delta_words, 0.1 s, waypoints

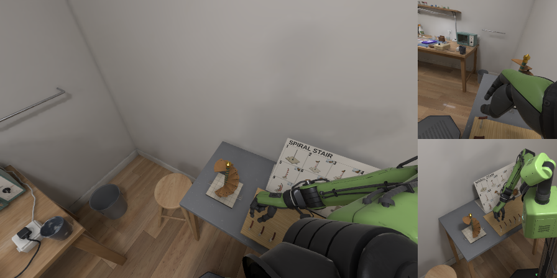R 182 669 234, -30 90 -31, -80 -7 59, 5, tips 15 33 124, 16 61 126, 6 44 75, -10 40 66. Base. Head -29 46. Camera 835, 0 72 70, 100 0 0

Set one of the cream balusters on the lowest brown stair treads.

R left 1 down 37 tipaway 0 close 1t500500500i499500499m500500499r500500500 B500500500 E502500
